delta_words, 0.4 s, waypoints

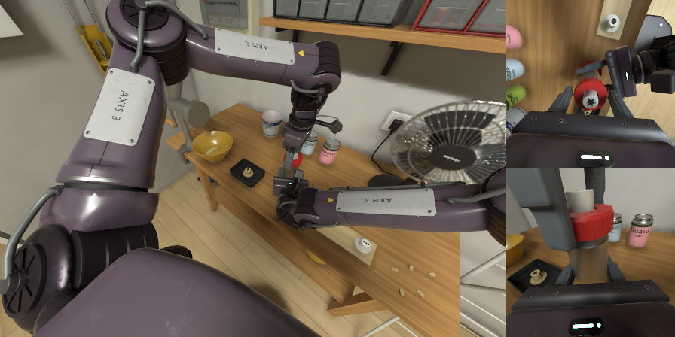R 133 465 421, 14 26 96, 99 1 -15, 51. L 130 380 404, 0 100 0, -53 0 -85, 68. Base. Camera 570, 0 73 69, 100 0 0

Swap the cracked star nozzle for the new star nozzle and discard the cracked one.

R away 1 tipnear 1 close 12 L up 1 ccw 39 B500500500
